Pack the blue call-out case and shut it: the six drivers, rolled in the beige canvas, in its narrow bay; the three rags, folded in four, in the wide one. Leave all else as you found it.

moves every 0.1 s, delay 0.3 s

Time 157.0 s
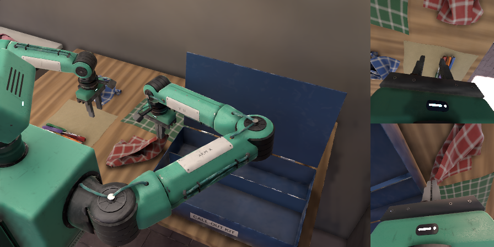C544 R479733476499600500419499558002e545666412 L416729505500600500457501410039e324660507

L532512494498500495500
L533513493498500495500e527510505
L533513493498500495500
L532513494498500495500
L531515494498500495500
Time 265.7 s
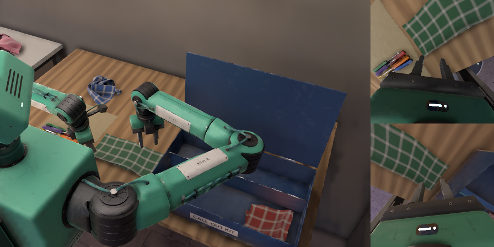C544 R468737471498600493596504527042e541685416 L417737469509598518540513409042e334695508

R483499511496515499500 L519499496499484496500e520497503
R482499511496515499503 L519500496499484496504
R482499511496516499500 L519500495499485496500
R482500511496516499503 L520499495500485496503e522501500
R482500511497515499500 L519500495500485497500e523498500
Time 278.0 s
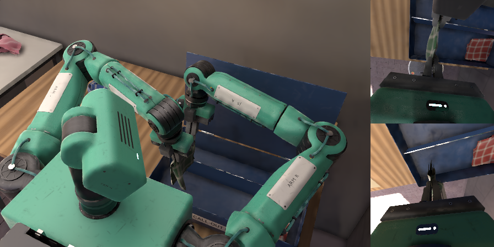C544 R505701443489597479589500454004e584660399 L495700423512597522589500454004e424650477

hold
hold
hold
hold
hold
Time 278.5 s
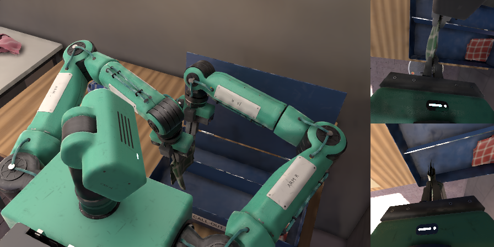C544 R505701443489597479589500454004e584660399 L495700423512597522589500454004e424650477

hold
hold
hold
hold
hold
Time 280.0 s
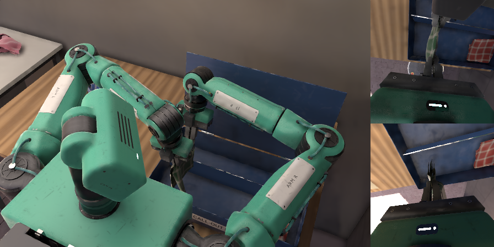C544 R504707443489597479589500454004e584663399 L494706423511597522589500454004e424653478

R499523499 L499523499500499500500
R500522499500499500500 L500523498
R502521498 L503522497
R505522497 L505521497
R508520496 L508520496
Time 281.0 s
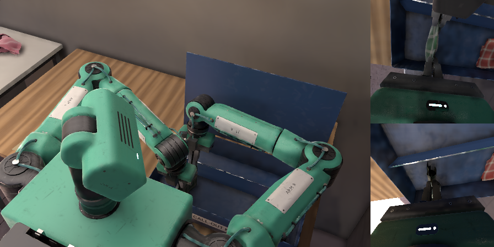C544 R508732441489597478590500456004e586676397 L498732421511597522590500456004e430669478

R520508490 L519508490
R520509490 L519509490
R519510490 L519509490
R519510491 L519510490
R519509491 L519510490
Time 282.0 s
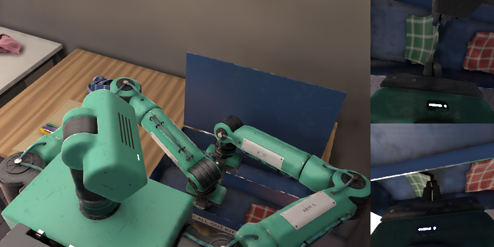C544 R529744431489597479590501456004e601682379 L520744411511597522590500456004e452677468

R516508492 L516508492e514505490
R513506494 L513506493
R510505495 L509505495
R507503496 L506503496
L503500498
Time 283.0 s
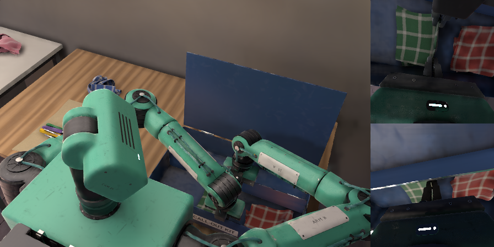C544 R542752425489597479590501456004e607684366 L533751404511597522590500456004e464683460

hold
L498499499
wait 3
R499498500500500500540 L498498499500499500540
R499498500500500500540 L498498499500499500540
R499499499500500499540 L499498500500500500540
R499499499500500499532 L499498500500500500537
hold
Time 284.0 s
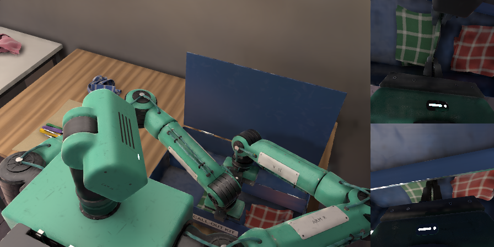C544 R542752425489597479590501456016e607684366 L532751404511597522590500456011e464683460

hold
hold
hold
R499491500 L499492499
R499483500 L498484499
R498474500 L497474499
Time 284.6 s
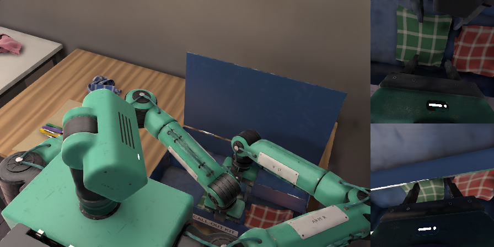C544 R542752425490597478590500456070e607684366 L532751404511597522590500457070e464683460

R497467501 L497466500
R497463502 L496463499e498481503
R496464502e499494503 L495464499e498480503
R493466505e498486507 L490466499
R489469508e494482514 L485469500
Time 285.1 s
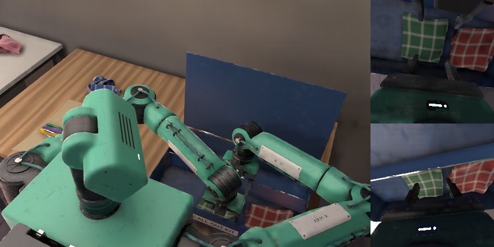C544 R542742425490597479590500456070e607680366 L532741404511597522590500457070e464678461

R485470512500500500500e492486517 L479471500
R482472513e490490520 L477473499
R485478511e491492516 L481478499e492494504
R490485507 L486484499e492495505
R495492503 L493492499e495496503
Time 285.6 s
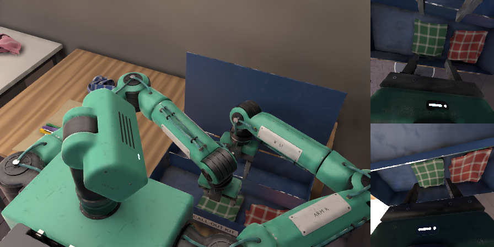C544 R538725429489597479590500456070e605672372 L526724404511597522590500457070e460668464

hold
hold
L499498500
hold
hold
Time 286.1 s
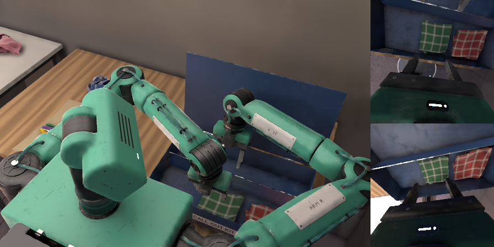C544 R534718433489597479590500456070e602668377 L520717404511597522590500457070e457664465

R498499499
hold
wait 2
B500503500
B501512500
R497498500 B501524500
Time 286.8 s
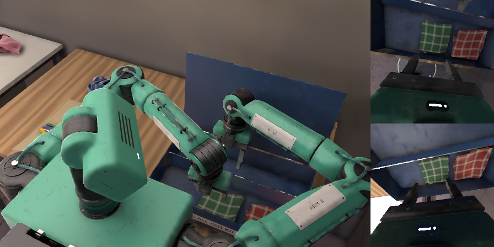C544 R534718433489597479590500456070e602668377 L520717404511597522590500457070e457664465

B502537500
B503547501
B503555501
B503560501
B503563501
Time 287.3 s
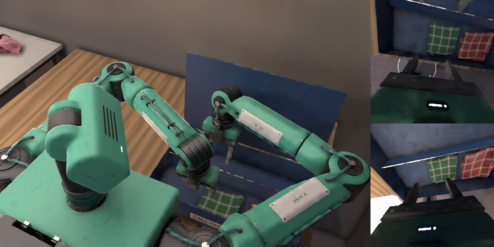C544 R523718439489597479590501456070e594668382 L509717410510597522590500457070e448664470

B504562501
B503558501
B503552501
B503544501
B502534500
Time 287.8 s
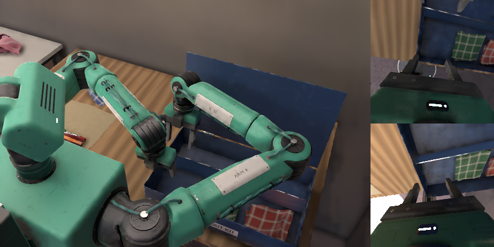C544 R493718455490597479590500457070e565668398 L480717427511597522590500457070e420664486

B501521500
B500509500
hold
hold
hold
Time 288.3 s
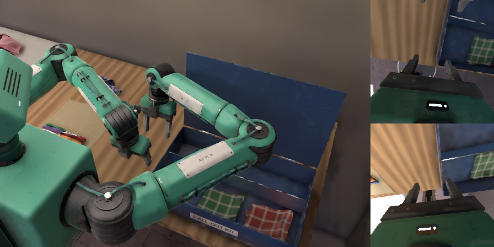C544 R476718465490597478590500457070e546668409 L463717436511597522590499457070e401664496

hold
hold
hold
hold
R499498499500498500500 L494498504500501500500
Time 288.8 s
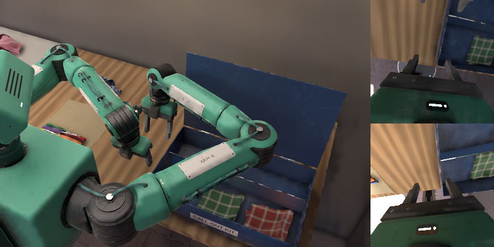C544 R477718464489597479590500457070e546668409 L464717436510597522590500457070e401664496

R499498499501495500500 L489498510499503501497
R499498499501493500500 L483498517498505501500
R499498499501491500497 L479498522497507502500
R499498498502488501500 L474498526497508503500
R499498498503486501500 L470498530497509503497
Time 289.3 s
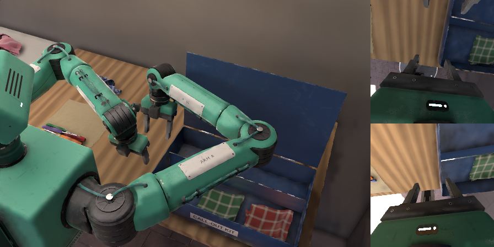C544 R477718464490597479592501461070e546668409 L461717439510597521589500454067e398664498

R500498498503486501500 L469498532497510503500
R500497498502486500500 L468498532497510503500
R500497498502485500500 L468498533496509503500
R500497498502485501496 L468498533496509503496
R501498498502486501500 L469498532497510503500e449503505
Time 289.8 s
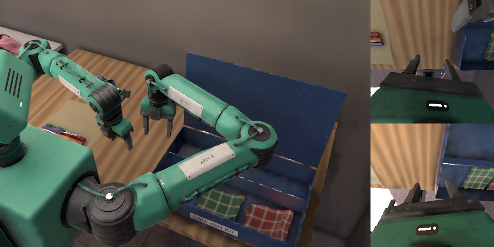C544 R478718464493598481599504484067e546669408 L447717455508599513580501440064e375667508

R501498498502486500500 L469498532497510503500e453502501
R500498497503485500500 L469498533497510503500e453502499
R500498498503485501497 L470498533497510503496e458505497
R500498498502486501500 L472499534498510503500e462507496
R501498498502486501500 L475502535498510503500e467506495
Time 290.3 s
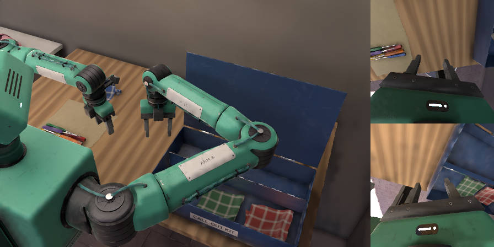C544 R478717463498599484599505512063e546669408 L430717473504600505567501426060e347669512

R501498498502486501500 L479505537498511502500e472505495
R500498498502486500497 L484507538499512501497
R500497498503485500500 L488510540500512501500
R500497498503485501500 L490511542501513500500
R501498497502486501500 L491512541501513500500
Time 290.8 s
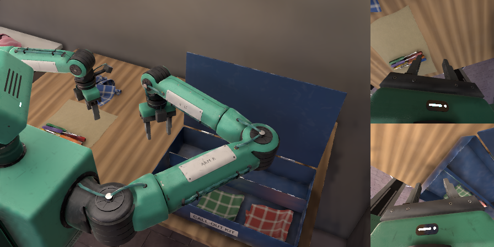C544 R479717462499599488592505539057e547669407 L417718493500600500551499414053e327671510

R501498497502486501500 L491512541501513500500
R501498498502486501500 L491512541501513500500
R501498498502486501496 L491512541501513500496e498505499
R500498498502485500500 L492512541501513500500e501504500
R500498497503485500500 L492511542501513500500e504504501
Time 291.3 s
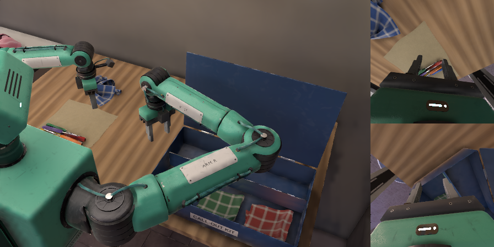C544 R479717461501600493577504563057e548670405 L412726517500600499529499404053e320675508

R500498498503486501500 L492512541501513500500e507505502
R501498498502486501500 L492511540501512500500e508505502
R500498498502488501500 L492510536500511500500e509506502
R500498498502490501497 L494508530500510500497e509504502
R500498498501492500500 L496506521501507499500
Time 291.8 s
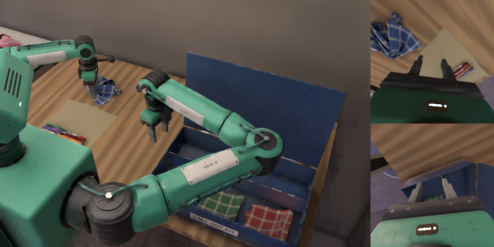C544 R479716461501600498557502582053e549670403 L408733540500600500505500400049e320677508

R500498498501494500500 L497503515501505500500
L498500508
R500498499500499500500
hold
hold
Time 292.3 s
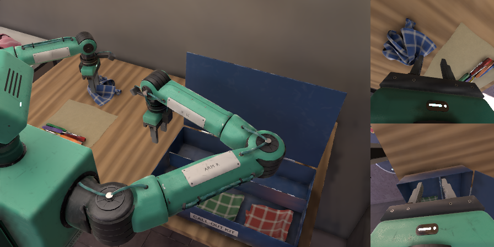C544 R479716461500600500543500590050e550671401 L406737554500600499490499400046e323678509

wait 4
R501499498
hold
hold
hold
L500499499500498500500
L501500499500496500500
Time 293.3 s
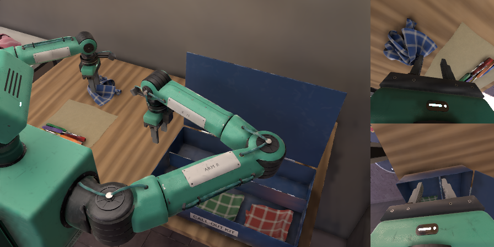C544 R480716460500600500543500590050e550671401 L406737554500600500491500400046e324678509

L501501499500493500500
L500502499500491500500
L500503500501489500500
L500504500501487500497
L501504500500486499500
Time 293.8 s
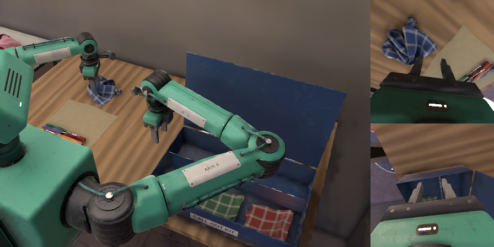C544 R480716460500600500543500590050e550671401 L406738554500600500499500400046e324679509

L501504500500486499500
L501504500500486500500
L501504499500486500500
L501504499500486500500
L500504500500486500500
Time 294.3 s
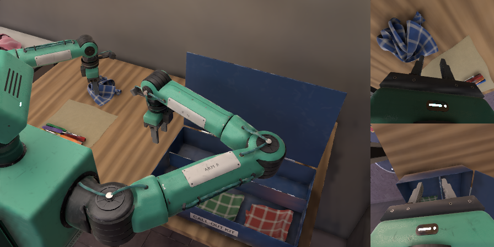C544 R480716460500600500543500590050e550671401 L407741554500600500523500403043e324680509

L500503500500486500500e505502501
L500504500500486500500
L501504500500486500500
L501505500500486500497
L500504500500486500500
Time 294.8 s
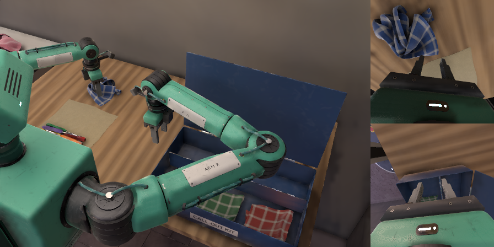C544 R480716460500600500543500590050e550671401 L407744555500600500548500413043e325682509

L500504500500486500500
L500504500501486500500
L500507500501488500500
L500513499500492500500
L500518499e505507500
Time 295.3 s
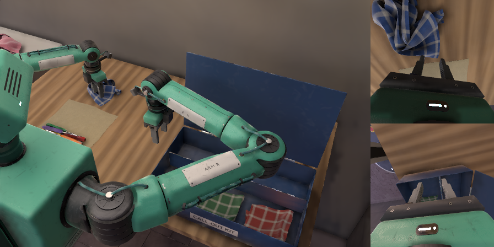C544 R480716460500600500543500590050e550670401 L407748555500600500570500429040e326684509

L500517499
L500512499
L500506499
hold
hold
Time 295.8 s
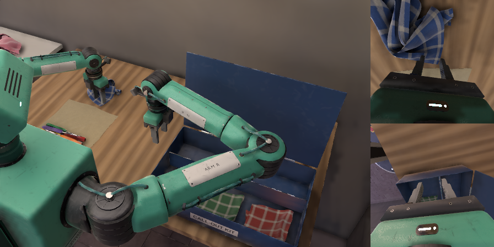C544 R480716460500600500543500590050e550671401 L407756555500600500577500436040e327687509

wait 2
L500500499
hold
L500501499
hold
L499501499
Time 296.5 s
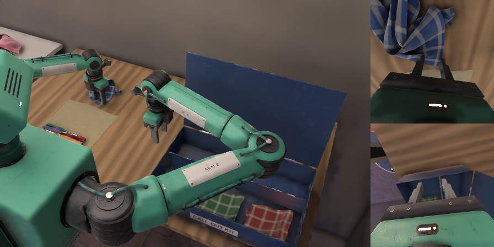C544 R480716460500600500543500590050e550671401 L408758555500600500577500436040e327688509

hold
L500501499
L500501499500500500490
L500500499500500500490
L500500499500500500490
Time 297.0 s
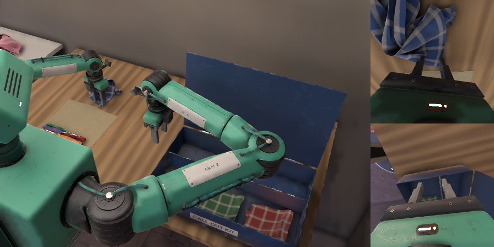C544 R480716460500600500543500590050e550671401 L407759555500600500577500436040e327688509

L500501499500500500490
L499501499500500500490
L499500499500500500490
L500500499500500500494
L500501499500500500495
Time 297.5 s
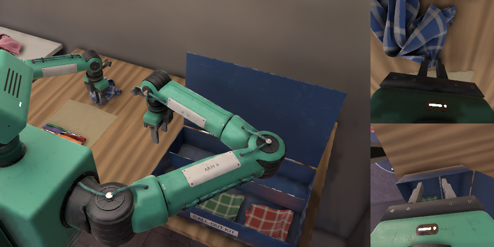C544 R480716460500600500543500590050e550671401 L408759555500600500577501436020e328688509

hold
L500500498
hold
hold
hold
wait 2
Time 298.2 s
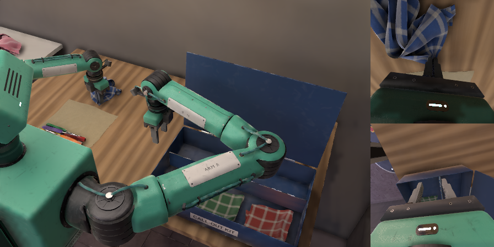C544 R480716460500600500543500590050e550671401 L408759555500600501577501436003e328689509

L500501499
hold
hold
L500500499
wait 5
L499501499
hold
hold
L500500499
hold
hold
L500501499
hold
hold
L499500499
hold
hold
L500501499
hold
hold
L500500499
hold
hold
hold
L499501499
hold
L500500499
hold
hold
L500501499
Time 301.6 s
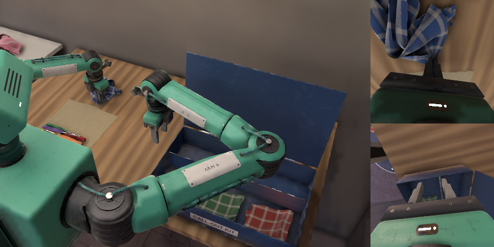C544 R480716460500600500543500590050e550671401 L408759555500600500577501436003e328689509

hold
hold
L499500499
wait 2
L500495499
L500489500
L500481501
L499475501
L499473501
L500473502
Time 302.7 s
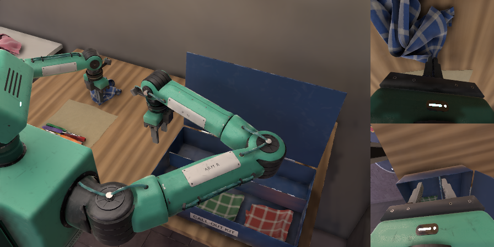C544 R480716460500600500543500590050e550671401 L408756556500600500577501436003e327688509

L500473502
L500473501
L499473501e501488501
L500474501
L500478501
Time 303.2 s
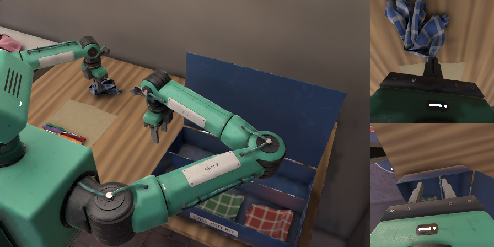C544 R480716460500600500543500590050e550671401 L407742557500600501577501436003e327683509

L500485500
L499491500
hold
hold
hold
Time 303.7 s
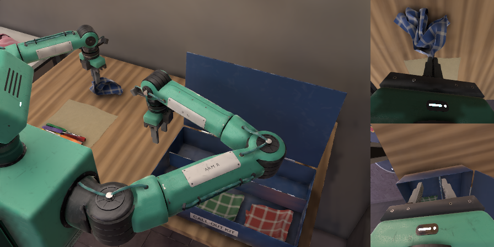C544 R480716460500600500543500590050e550671401 L407732558500600501577501436003e327677510

hold
hold
hold
hold
R499498500501500501500 L501493498500501500500
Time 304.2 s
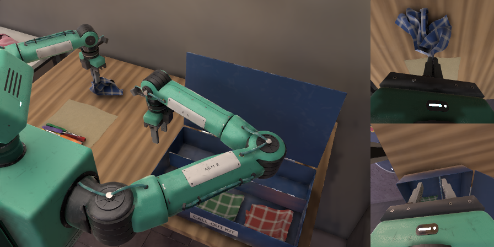C544 R480716460500600500543500590050e550671401 L407732558500600500577501436003e327677510

R499498500501500503500 L501488497500503500500
R498499500502500505500 L501481497500505499500
R498499501503500506500 L501476497500507500500
R498498501503500507500 L501471495500509500500
R497498501504500508500 L502468494500510500500
R497498502504500509500 L502465495500510500500
